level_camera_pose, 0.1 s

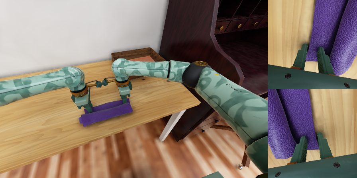R -57 443 348, -1 100 -4, -31 4 95, 24. L -237 444 289, 2 100 -3, 30 -4 -95, 24. Base. Head -14 46. Camera 1239, 0 72 70, 100 0 0
R486611337499600496469504595024 L441611322502600497530496405024 B500500500 E500500

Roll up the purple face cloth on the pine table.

R486611336499600496469504595018 L441612321502600496530496405018 E501500
